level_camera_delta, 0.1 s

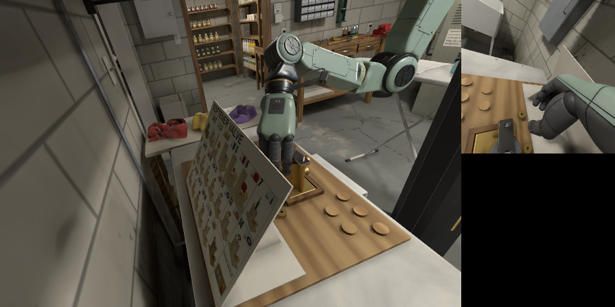R 90 316 415, 0 100 -1, -33 -1 -94, 34, tips 19 30 149, 30 82 150, 8 83 150, -13 49 79. Base. Camera 476, -7 55 83, 99 13 0

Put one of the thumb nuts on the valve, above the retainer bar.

R492518489499482500501t500499500i500500500m500500500r500500501 B500500500
